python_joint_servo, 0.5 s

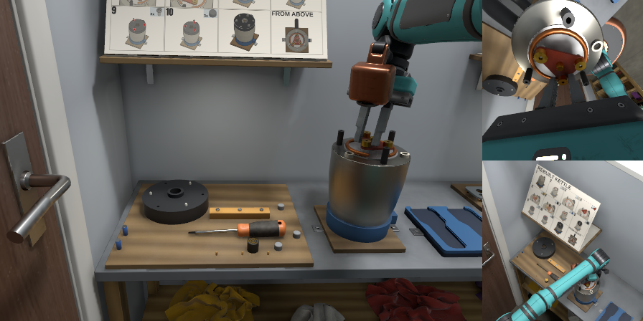R joints -9 -13 109 10 101 -149, 448 99 226, -32 13 -94, -38 -93 0, 23. Base. Camera -226 185 451, 89 22 -41, 25 -97 3
arm.servo_j([-0.151, -0.226, 1.901, 0.180, 1.764, -2.598])
arm.gripper.move(0.023)
base.move(0.000, 0.000, 0.000)

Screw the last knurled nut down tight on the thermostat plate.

arm.servo_j([-0.161, -0.220, 1.896, 0.163, 1.774, -2.660])
